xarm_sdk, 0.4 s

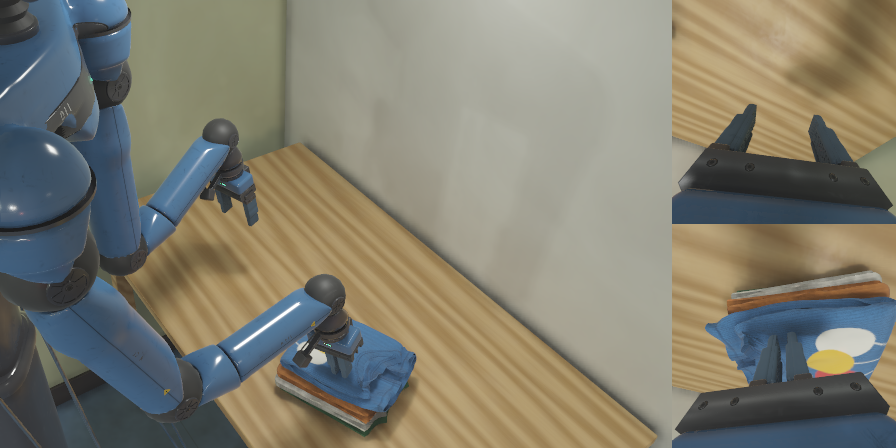R 491 49 906, 21 4 -98, -79 60 -14, 12. L 304 457 987, 15 7 -99, -71 70 -6, 72. Base. Camera 291 -826 2016, 14 76 -64, 99 -14 6
right.set_servo_cartesian([490.9, 49.5, 906.3, -171.6, 9.0, -125.8])
right.set_gripper_position(110)
left.set_servo_cartesian([303.5, 456.5, 986.5, -176.7, 9.1, -134.4])
left.set_gripper_position(655)
base.move(0.0, 0.0, 0.0)

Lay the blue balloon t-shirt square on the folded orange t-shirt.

right.set_servo_cartesian([491.0, 48.8, 906.0, -171.5, 8.8, -125.8])
left.set_servo_cartesian([301.9, 458.4, 986.6, -176.9, 9.1, -134.4])
